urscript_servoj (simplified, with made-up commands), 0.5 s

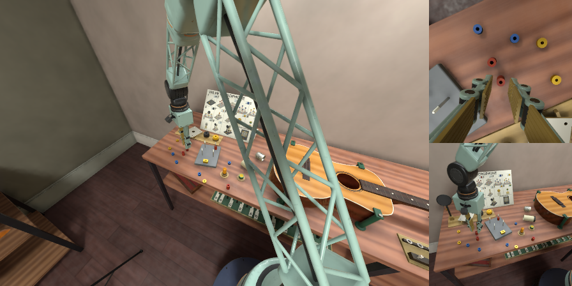R joints -25 38 102 0 40 -94, 729 325 64, 0 0 -100, 87 49 0, 32. Torso joints 17. Base. Head -5 42. Camera 63 203 653, 74 -6 -67, -8 -100 0
servoj([-0.4352, 0.6565, 1.7838, -0.0006, 0.6990, -1.6453])
rq_move(208)
set_torso([0.017])
set_base([0.000, 0.000, 0.0000])
set_head([-0.0800, 0.7326])

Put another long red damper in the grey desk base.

servoj([-0.4354, 0.6861, 1.7927, -0.0004, 0.6603, -1.6449])
set_base([0.000, 0.000, -0.0002])
